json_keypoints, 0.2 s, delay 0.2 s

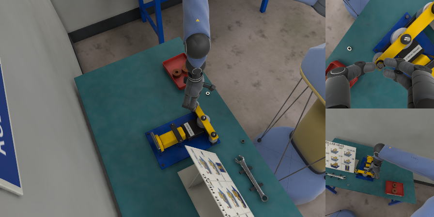R 625 -245 119, 0 0 -100, 73 68 0, 17, tips 0 -20 159, 15 18 160, -15 19 161. Base. Camera 909 352 1182, -11 -50 -86, -93 35 -8
{"arm": {"points": [625.0, -245.5, 239.5, 611.6, -257.6, 119.4, 638.5, -232.6, 119.5], "thumb": [0.0, -20.4, 159.1], "index": [15.2, 18.4, 160.1], "middle": [-15.2, 19.1, 160.5]}, "base": [0.0, 0.0, 0.000]}

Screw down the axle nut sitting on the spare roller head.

{"arm": {"points": [625.7, -246.6, 239.2, 624.8, -264.4, 119.1, 627.6, -227.3, 119.4], "thumb": [0.0, -20.3, 159.1], "index": [15.2, 18.5, 160.3], "middle": [-15.2, 19.2, 160.5]}}
